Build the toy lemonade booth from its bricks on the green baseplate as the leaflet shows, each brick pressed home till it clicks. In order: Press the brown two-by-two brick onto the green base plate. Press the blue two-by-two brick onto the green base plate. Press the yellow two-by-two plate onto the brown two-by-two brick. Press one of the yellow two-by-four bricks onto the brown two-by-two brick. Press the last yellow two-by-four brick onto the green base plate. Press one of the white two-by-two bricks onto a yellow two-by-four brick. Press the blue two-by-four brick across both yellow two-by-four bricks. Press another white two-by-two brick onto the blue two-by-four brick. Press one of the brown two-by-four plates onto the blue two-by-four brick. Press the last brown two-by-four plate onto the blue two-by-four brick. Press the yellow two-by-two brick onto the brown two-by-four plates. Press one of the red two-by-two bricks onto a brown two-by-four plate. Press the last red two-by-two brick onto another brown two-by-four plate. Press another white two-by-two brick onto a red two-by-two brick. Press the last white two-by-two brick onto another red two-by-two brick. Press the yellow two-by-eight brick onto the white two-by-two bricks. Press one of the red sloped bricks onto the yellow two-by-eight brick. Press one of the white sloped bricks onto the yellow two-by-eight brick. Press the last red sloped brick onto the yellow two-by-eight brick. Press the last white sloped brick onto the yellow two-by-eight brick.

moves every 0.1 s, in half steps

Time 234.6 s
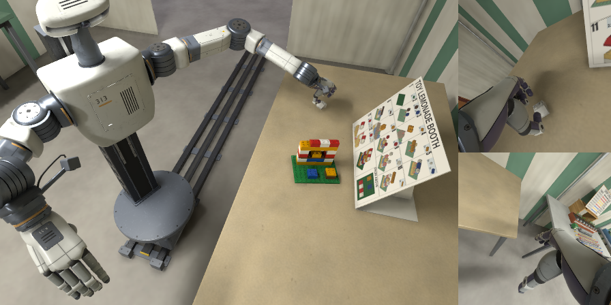C549 R422642301500600500572500430096t515488623i521606624m504606625r487607622l472604602e337642316 L598700497513599507415515450024t516480607i516426607m506456574r490460566l479461560e503636527

hold
hold
L500500500
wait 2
L500518500500498500500
L501534503
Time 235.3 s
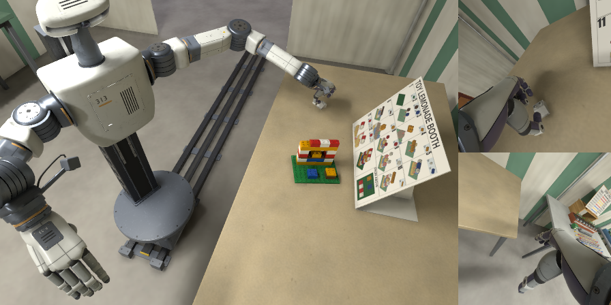C549 R422642301500600500572500430096t515488623i521606624m504606625r487607622l472604602e337642316 L598702497513599507416515448024t516480607i516426607m506456574r490460566l479461560e504637526

L501540503502498501500
L500532500
L499524497
L500516500
hold
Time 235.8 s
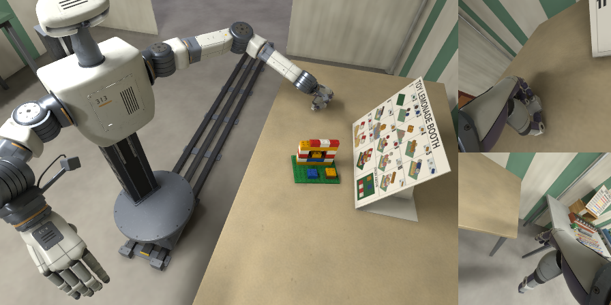C549 R422642301500600500572500430096t515488623i521606624m504606625r487607622l472604602e337642316 L598709498512599508416515447024t516480607i516426607m506456574r490460566l479461560e505638524

L499504502
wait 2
L500504500t501495500i501505501
hold
Li500505500
Lt500499500i500505500
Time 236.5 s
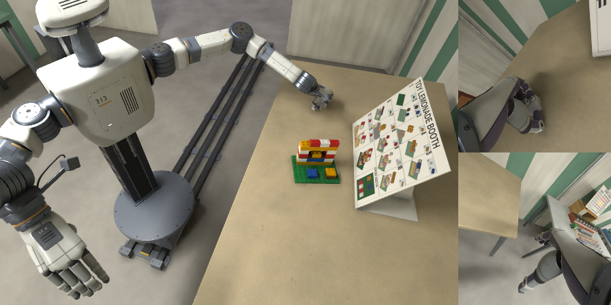C549 R422642301500600500572500430096t515488623i521606624m504606625r487607622l472604602e337642316 L598709498512599508416515447018t517476607i517431608m506456574r490460566l479461560e505638524

Lt499503500i500505500
Lt500500499i501502499
Lt500495498i501505497m500500498r500500498l500500498
Lt501490497i502509495m500500497r500500497l501500497
L500504500t501490497m500500497
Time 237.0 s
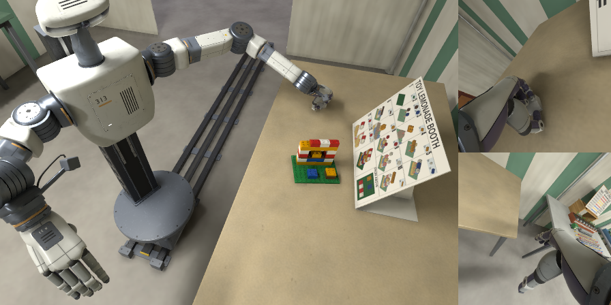C549 R422642301500600500572500430096t515488623i521606624m504606625r487607622l472604602e337642316 L598709498512599508416515447016t517476606i518433607m506456571r490460564l479461558e505638524

Lt501489496i502511496m500500497r500500497l501499497
Lm500500497r500500497
Lm500500497r500500497l500500498
Lm500500497r500500497l500500498
hold
L502502501m500500497r500499497l500499498
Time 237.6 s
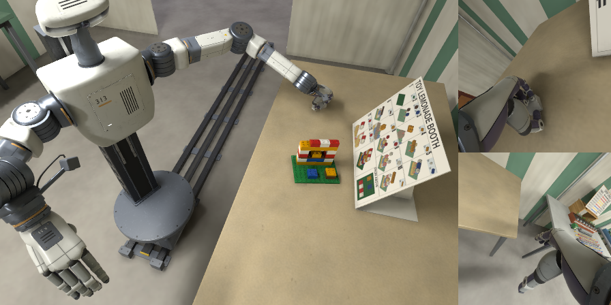C549 R422642301500600500572500430096t515488623i521606624m504606625r487607622l472604602e337642316 L598709498512599508416515447016t517475607i518433607m506456566r491460559l479460554e505638524

L502494501
L500482500
L498466499t501489495i501511496m500499499r499499499l500499499
L495456492500508500500
L492454483500520500500
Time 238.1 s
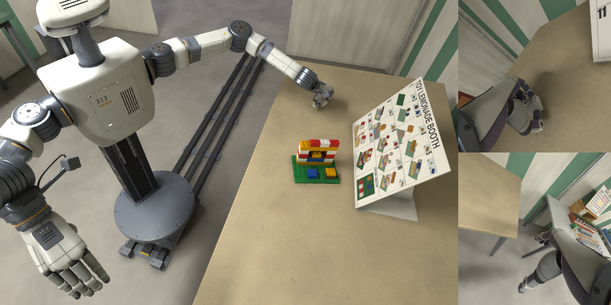C549 R422642301500600500572500430096t515488623i521606624m504606625r487607622l472604602e337642316 L598704497512599508415515449016t517476607i517433607m506455563r490458557l478459552e504637526

L486458473500530500500r500498499
L482462463499538502500
L479466454499540502500
L476472450499542502500
L474476447499540502500
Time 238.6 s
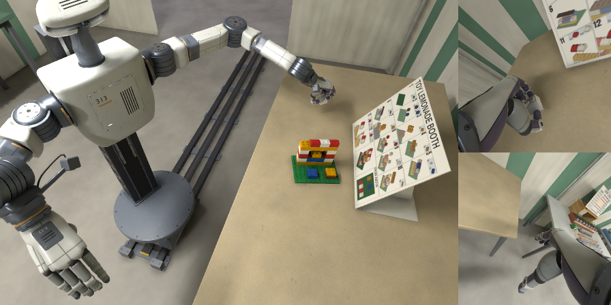C549 R422642301500600500572500430096t515488623i521606624m504606625r487607622l472604602e337642316 L593695487513599504404514477016t517476607i517433607m506455563r490457556l478458551e499636532

L474480447499540502500
L474480447499540502500
L474482447499542502500
L474482447499542502500
L475482445499542502500
